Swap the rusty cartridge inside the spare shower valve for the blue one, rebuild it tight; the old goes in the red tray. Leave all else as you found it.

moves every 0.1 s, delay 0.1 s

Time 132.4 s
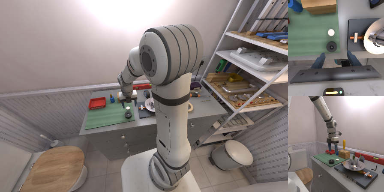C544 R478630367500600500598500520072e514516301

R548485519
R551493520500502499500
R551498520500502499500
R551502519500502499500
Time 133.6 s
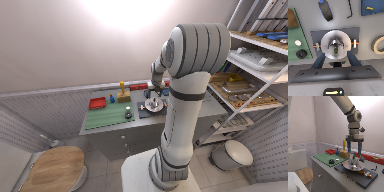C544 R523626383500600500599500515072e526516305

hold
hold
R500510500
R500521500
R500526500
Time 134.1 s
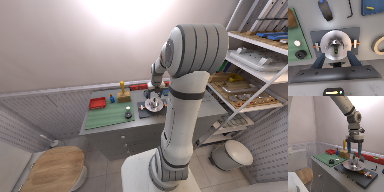C544 R523629383500600500599500515072e526516306

R500524500
R500518499
R500512500
R500506500
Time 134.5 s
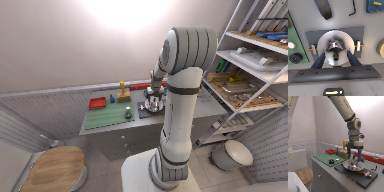C544 R523638383500600500599500515072e525518312

hold
hold
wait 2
R500499500500500500460
R500499500500500500460
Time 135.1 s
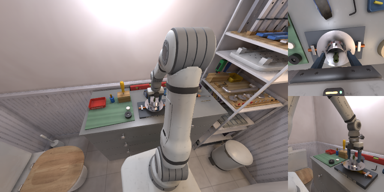C544 R523639383500600500599500515072e525519313

R500500500500500500460
R500500500500500500460
R500500500500500500460
R500500500500500500490
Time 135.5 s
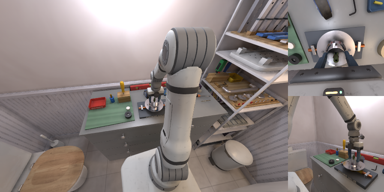C544 R522639383500600500599500515058e525519313

R500500500500500500490
R500498500500500500490
R500497500
R500497500
R500497500
R500496500
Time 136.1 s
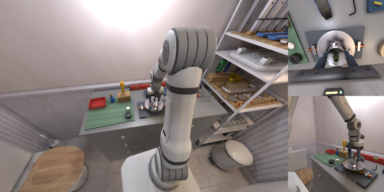C544 R522638383500600500599500515058e525518312

R500496500
R500496500
R500496500
R500495500
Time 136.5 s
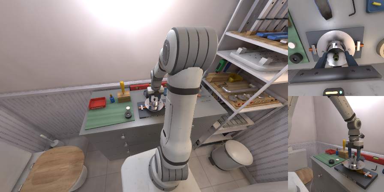C544 R522637383500600500599500515058e525518311

R500489500
R500480500
R500468500
R500457500
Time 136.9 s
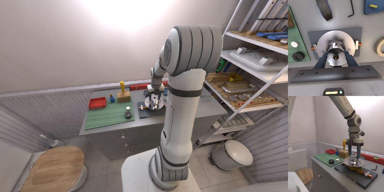C544 R522631383500600500599500515058e525517309

R497455499
R491463498
R478476495
R463487492
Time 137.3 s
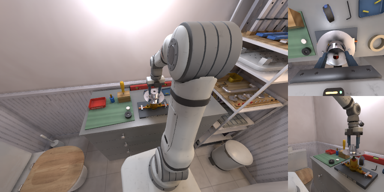C544 R520615382500600500599500515058e526515300

R451496489
R446501488500499501500
R446505488
R446508488500499501500
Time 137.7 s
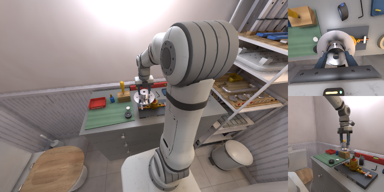C544 R500613378500600500599500515058e522514297

R445509487500499500500
R445509487500499500500
R446509488
R446509488500499501500
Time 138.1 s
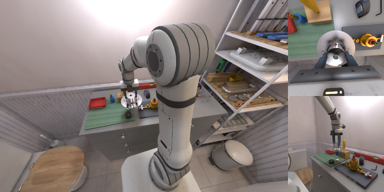C544 R477617373501600500599499517058e516515299

R445509488
R445509488500499501500
R446509488
R446509488500499500500
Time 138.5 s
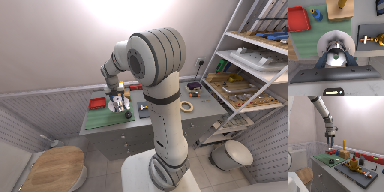C544 R454621368500600500598500518058e506518303

R446511488500499500500
R446514488500499501500
R449520489500499501500
R452526490
